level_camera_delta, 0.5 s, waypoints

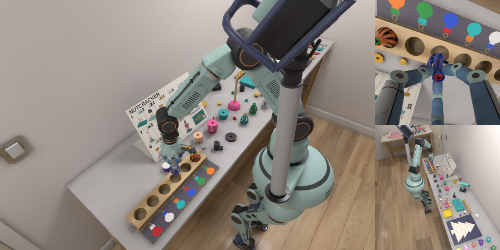R -107 821 613, 0 100 0, -78 0 -62, 17, tips 0 -15 147, 16 8 146, -15 9 146. Base. Camera 970, -4 70 71, 100 6 0

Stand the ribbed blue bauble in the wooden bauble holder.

R495564496499500500496t500501499i498499499m503498499 B500500500
